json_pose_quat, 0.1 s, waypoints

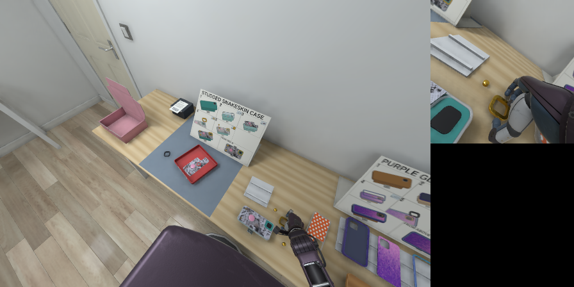R 390 -146 6, 1 14 -99, 100 -1 1, 32, tips 13 9 91, 13 70 92, 5 37 62, -8 33 55, -18 33 50. Base. Camera 111 39 771, 49 34 -80, 56 -83 0
{"arm": {"position": [0.390, -0.146, 0.006], "rotation": [0.046, -0.710, -0.701, -0.053], "gripper": 0.032, "thumb": [0.013, 0.009, 0.091], "index": [0.013, 0.070, 0.092], "middle": [0.005, 0.037, 0.062], "ring": [-0.008, 0.033, 0.055], "little": [-0.018, 0.033, 0.050]}, "base": [0.000, 0.000, 0.000]}

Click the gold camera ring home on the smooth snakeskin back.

{"arm": {"position": [0.389, -0.146, 0.000], "rotation": [0.046, -0.715, -0.696, -0.052], "gripper": 0.033, "thumb": [0.012, 0.009, 0.091], "index": [0.012, 0.070, 0.092], "middle": [0.005, 0.037, 0.063], "ring": [-0.008, 0.033, 0.054], "little": [-0.018, 0.032, 0.050]}}
